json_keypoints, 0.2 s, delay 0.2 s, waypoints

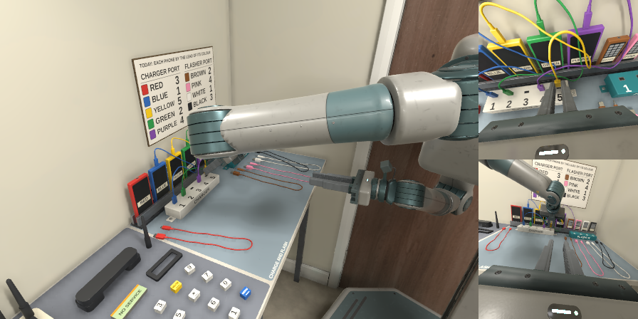R 371 133 113, 96 28 -10, 28 -96 1, 26. L 730 290 69, 69 25 -68, 34 -94 0, 15. Base. Camera 7 814 569, 64 -61 -46, -69 -72 -1
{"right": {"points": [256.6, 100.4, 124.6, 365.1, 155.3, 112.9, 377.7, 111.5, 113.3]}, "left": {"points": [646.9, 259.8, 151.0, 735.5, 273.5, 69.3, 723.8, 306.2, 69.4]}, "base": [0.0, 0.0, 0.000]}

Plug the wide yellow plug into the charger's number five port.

{"right": {"points": [257.2, 100.1, 124.5, 365.6, 155.2, 113.3, 378.3, 111.5, 113.3]}, "left": {"points": [647.7, 260.3, 139.4, 733.1, 280.5, 57.0, 726.4, 299.4, 57.0]}, "base": [-0.3, -0.6, -0.001]}
